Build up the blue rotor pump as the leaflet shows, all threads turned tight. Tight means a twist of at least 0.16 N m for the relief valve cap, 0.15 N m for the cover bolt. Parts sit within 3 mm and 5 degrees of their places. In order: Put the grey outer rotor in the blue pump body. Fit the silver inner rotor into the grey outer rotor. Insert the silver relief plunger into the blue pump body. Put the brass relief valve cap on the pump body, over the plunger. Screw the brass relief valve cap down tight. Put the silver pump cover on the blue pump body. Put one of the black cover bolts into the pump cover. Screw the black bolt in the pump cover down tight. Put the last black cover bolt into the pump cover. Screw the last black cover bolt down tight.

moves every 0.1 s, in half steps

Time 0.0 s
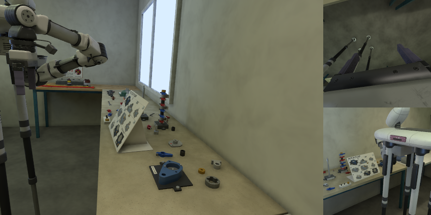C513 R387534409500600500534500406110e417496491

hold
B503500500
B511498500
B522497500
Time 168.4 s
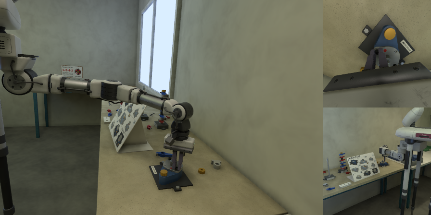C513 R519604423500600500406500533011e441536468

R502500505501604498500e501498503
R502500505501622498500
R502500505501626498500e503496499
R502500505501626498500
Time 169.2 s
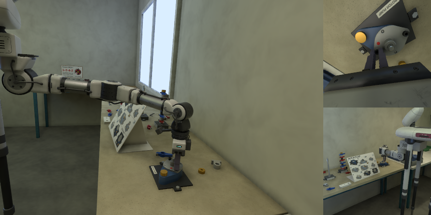C513 R519604424500600499511501599011e441537468

hold
hold
R500500500500500500500
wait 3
R500500500500498500510
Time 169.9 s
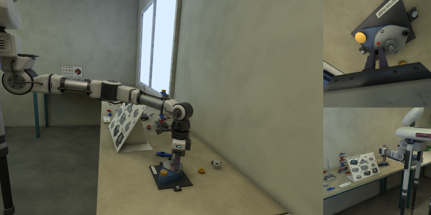C513 R519604424500600499511501599011e441537468

R500500500500498500508
hold
hold
hold
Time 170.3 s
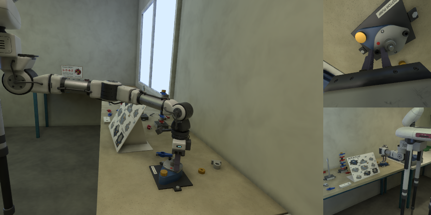C513 R519604424500600499511501599019e441537468

hold
R500500500500482500500
R502500501500438500500
R503500504502396501500e499502497
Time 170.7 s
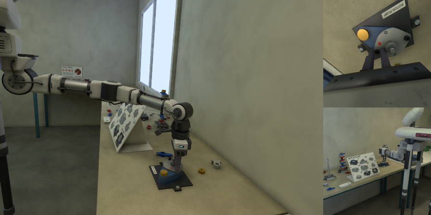C513 R519604424500600499494501600019e441537468

R503500504502376501500
R500500500500374500500e503496499
R500500500500374500500
R500498500500372500500
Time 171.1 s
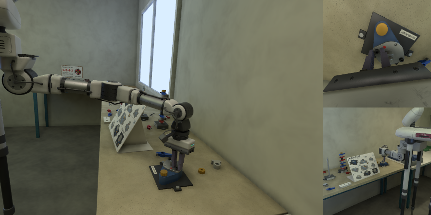C513 R519604424500600500415500552019e441537468

R500500500500372500500e499498502
R500500500500372500500
R499500502500374500500
R498500499500374500500
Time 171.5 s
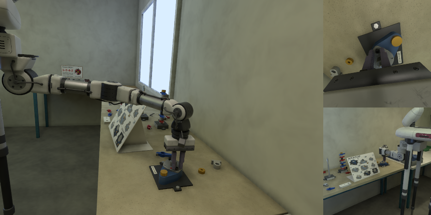C513 R519604424500600500405500468019e441537469

R500500500499374502500e502498496
R500500500499372502500
R500500500500372500500
R498500499500372500500e503502499
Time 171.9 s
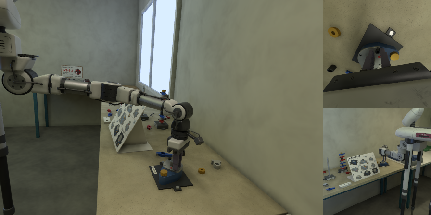C513 R519604424500600500464500407019e441538468

R500500500500374500500
R500500500500374500500
R500500500499374502500e502502496
R500500500499372502500
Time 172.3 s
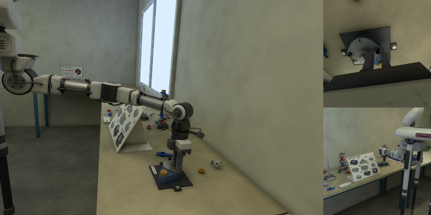C513 R519604424500600500548500412019e441538468

R500500500500372500500
R500502500500372500500e499502502
R500500500500374500500
R500498500500374500500
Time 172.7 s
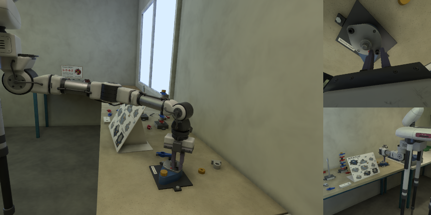C513 R519604424500600500598500480019e441539468

R500500500500374500500e500502500
R502500501500390500500
R500500500500436500500
R498500499500476500500
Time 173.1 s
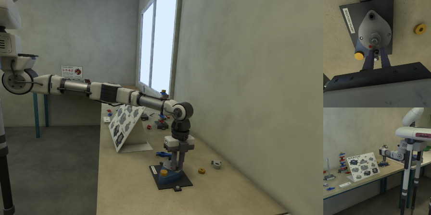C513 R519604424500600500592500540019e441539468

hold
hold
R500500500500502500481
hold
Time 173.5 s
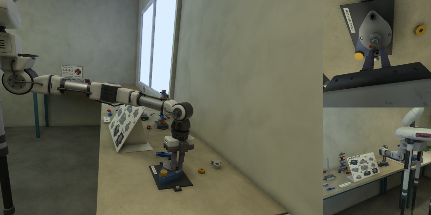C513 R519604424500600500591500540019e441539468

hold
hold
hold
hold
R502500501500502500500
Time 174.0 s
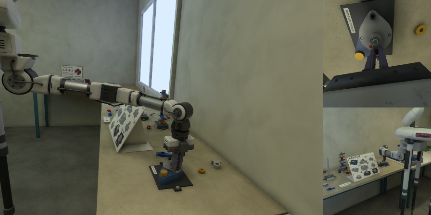C513 R519604424500600500592500540011e441539468

R502500501500538500500
R502500501500586500500e500492500
R502500501500618500500
R500500500500624500500
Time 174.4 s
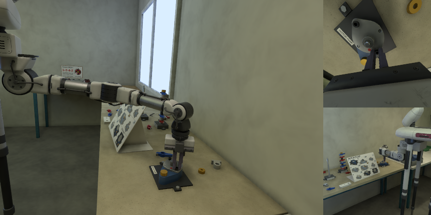C513 R519604424500600500599500483011e441539468

R500500500500600500500
R500500500500570500500e496496503
R500500500500550500500
R499500502500544500500
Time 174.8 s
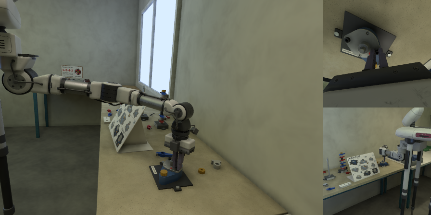C513 R519604424500600500579500439011e441538468

R499500502500542500500
R497500501500542500500
R497500501500568500500e502498501
R497500501500598500500
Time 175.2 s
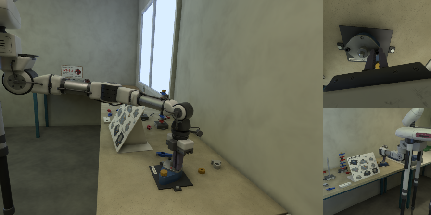C513 R519604424500600500549500413011e441539468

R497500501500620500500e502492501
R497500501502626501500
R496500503502628501500
R498500504502628501500e501498498
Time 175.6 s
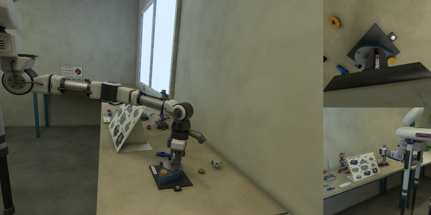C513 R519604424500600500466500406011e441538468

R498500504502628501500
R497500505502626501500
R497500505502626501500e499498502
R499500506500626500500
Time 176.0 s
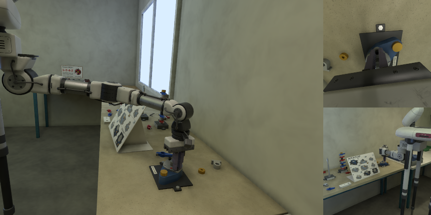C513 R519604423500600500406500466011e441538468

R499500506501628498500e504494502
R499500506501626498500
R501500507503626499500
R501500507503626499500e499498502
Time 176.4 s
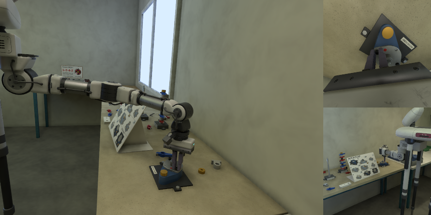C513 R519604423500600500413500550011e441538468

R502500505501628498500
R504500506501628498500e498492504
R504500506501626498500
R504500506501624498500
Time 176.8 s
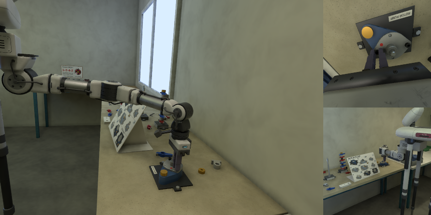C513 R519604424500600499483500599011e441537468

R504500505501588498500
R504500505501540498500
R504500505501508498500
hold
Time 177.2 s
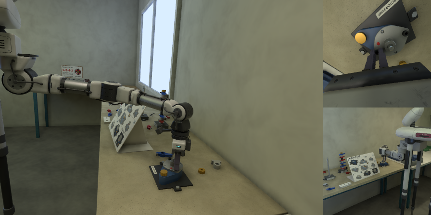C513 R519604424499600500512500599011e441538468

hold
R500500500500500500500
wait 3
R500500500500498500510
R500500500500500500508
R500500500500500500500
hold
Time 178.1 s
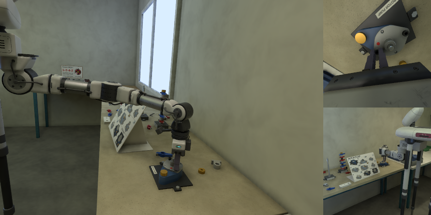C513 R519604424499600500512500599011e441538468

hold
hold
R502500501500488500500
R504500502501446498500
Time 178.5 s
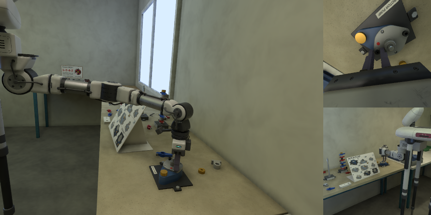C513 R519604424499600500510500600019e441538468

R504500502501402498500
R501500503500378500500e503500499
R500500500500374500500
R500500500500372500500
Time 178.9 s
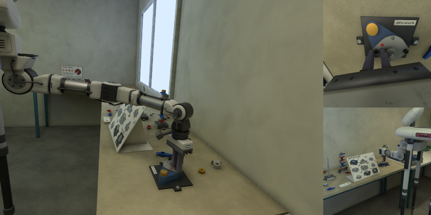C513 R519604424500600500440500580019e441538468

R498502499500372500500e499504502
R502500501500372500500
R502498501500374500500e500496500
R500500500499374502500
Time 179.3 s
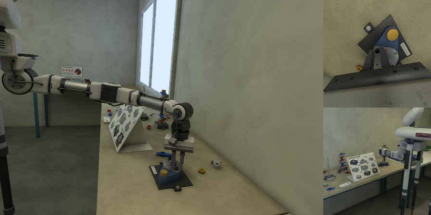C513 R519604424500600500400500505019e441539468

R500500500500374500500
R500500500500372500500e500500500
R500500500500372500500
R500500500499372502500
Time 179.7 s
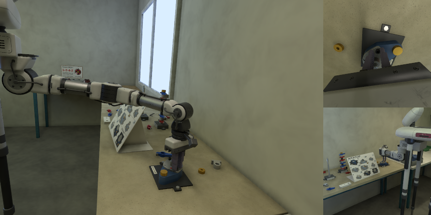C513 R519604424500600500432500427019e441539468

R498502499499374502500e502504496
R500500500500374500500
R500498500500374500500
R500500500500372500500e501504498
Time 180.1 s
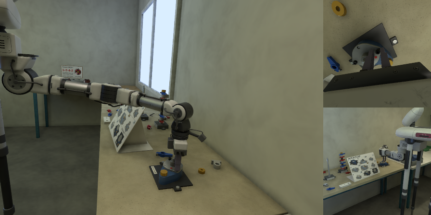C513 R519604424500600500512500401019e441540468

R500502500499372502500
R500500500500374500500
R500500500500374500500e500502500
R500500500500374500500
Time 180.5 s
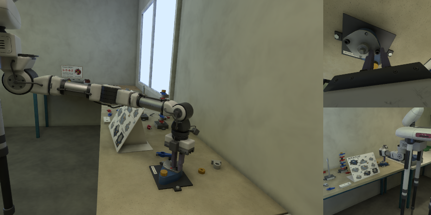C513 R519604424500600500584500445019e441541468

R500500500500372500500
R500500500499372502500e498504499
R500500500500384500500
R500498500500426500500
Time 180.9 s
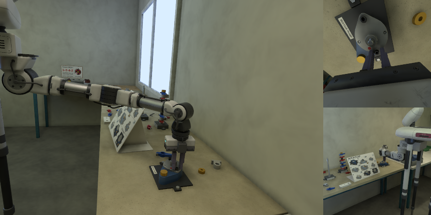C513 R519604424500600500596500527019e441542468

R500500500500470500500
hold
hold
R498500499500502500481
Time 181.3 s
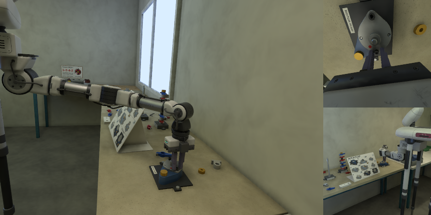C513 R519604424500600500592500540019e441542468

hold
R500500500500500500500
hold
hold
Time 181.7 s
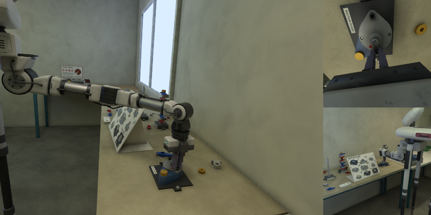C513 R519604424500600500592500540011e441542468

R502500501
hold
R502500501500530500500
R502500501500576500500e500492500
R502500501500612500500
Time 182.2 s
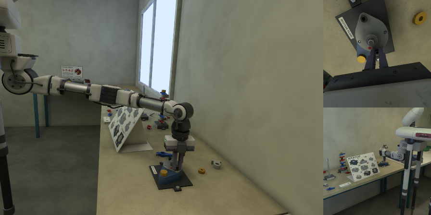C513 R519604424499600500600501508011e441542468

R502500501501626498500
R502500501499628497500e500498504
R500500500498626499500
R499500502500626500500e502492501
